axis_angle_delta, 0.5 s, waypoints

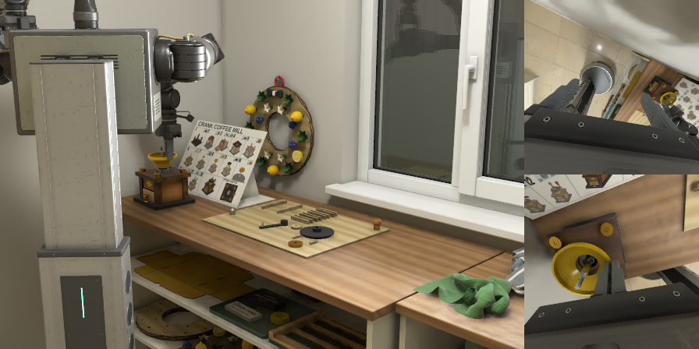R 608 -130 186, 0 0 -100, -80 -60 0, 3. L 409 308 563, -1 0 -100, 79 -61 -1, 110. Base. Camera -1752 -443 666, 97 -1 -23, -1 -100 -1

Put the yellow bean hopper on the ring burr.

right position: 0.1 0.0 -0.9; rotation: 0.19 -0.98 0.06 0.2; gripper: 0.0
left position: 0.0 0.0 0.0
base: 0.0 0.0 0.0
